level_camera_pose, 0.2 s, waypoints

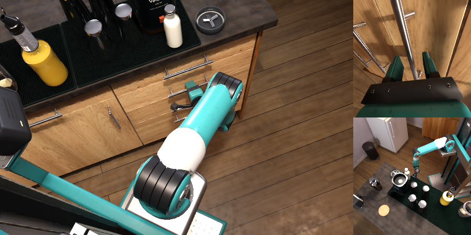R -48 1195 655, -31 42 85, -14 -91 40, 46. Camera 1238, -8 91 40, 100 9 0
R488799414469542585486409540046

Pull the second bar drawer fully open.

R487800417469542585486409540046
